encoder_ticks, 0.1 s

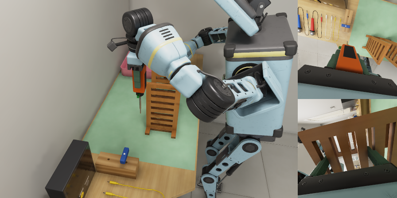R joints 70 44 -86 98 -9 43 -24, 398 -28 226, -13 99 0, 1 0 -100, 102. L joints 150 60 -108 93 -66 113 -141, 399 398 515, -1 2 -100, 10 -99 -2, 42. Torso joints 498. Base. Camera 163 1034 992, 23 -73 -64, -95 -30 0
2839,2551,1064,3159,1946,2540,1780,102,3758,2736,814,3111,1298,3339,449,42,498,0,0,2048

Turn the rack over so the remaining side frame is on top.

2859,2554,1053,3178,1934,2517,1798,66,3759,2735,815,3111,1299,3341,449,32,498,0,0,2048
